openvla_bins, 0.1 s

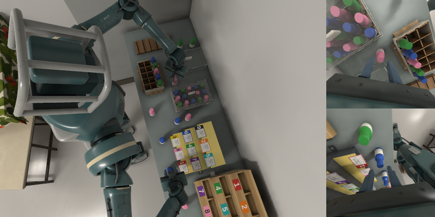R 36 305 1014, -11 -16 98, -96 25 -7, 37. L 67 -181 1156, 0 28 96, -87 -47 14, 37. Base. Camera 1973, 0 -28 -96

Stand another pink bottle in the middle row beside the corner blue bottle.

128 128 128 128 128 128 85 128 128 128 128 128 128 86 128 128 128
